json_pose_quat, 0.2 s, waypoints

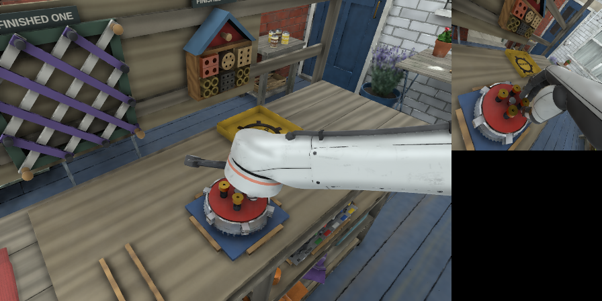R 548 34 125, 10 -12 -99, 55 -82 15, 18, tips 15 48 176, 36 85 178, 9 89 179, -14 61 79, -31 59 72. Base. Camera 238 390 614, 59 -51 -63, -63 -77 3
{"arm": {"position": [0.548, 0.034, 0.125], "rotation": [0.071, 0.953, 0.292, 0.030], "gripper": 0.018, "thumb": [0.015, 0.048, 0.176], "index": [0.036, 0.085, 0.178], "middle": [0.009, 0.089, 0.179], "ring": [-0.014, 0.061, 0.079], "little": [-0.031, 0.059, 0.072]}, "base": [0.000, 0.000, 0.000]}

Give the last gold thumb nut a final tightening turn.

{"arm": {"position": [0.548, 0.034, 0.132], "rotation": [0.071, 0.954, 0.289, 0.030], "gripper": 0.020, "thumb": [0.016, 0.046, 0.176], "index": [0.036, 0.087, 0.178], "middle": [0.009, 0.090, 0.179], "little": [-0.030, 0.059, 0.072]}}
